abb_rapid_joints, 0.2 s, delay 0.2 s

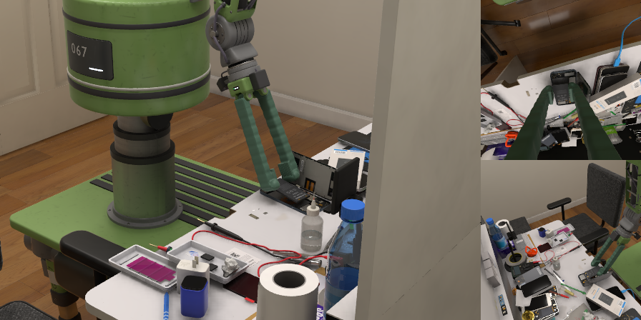R joints -84 60 134 0 -41 1, 120 475 44, 5 46 -89, -99 12 1, 40. Torso joints 100. Camera 1361 1325 766, -72 -55 -42, -61 79 1
MoveAbsJ [-84.0,59.7,133.5,0.0,-40.8,1.0], vmax, fine, tool0;
g_MoveTo 39.6;
Set_torso [99.6];

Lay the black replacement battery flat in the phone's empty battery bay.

MoveAbsJ [-84.0,60.7,133.0,0.0,-41.3,1.0], vmax, fine, tool0;
g_MoveTo 27.5;
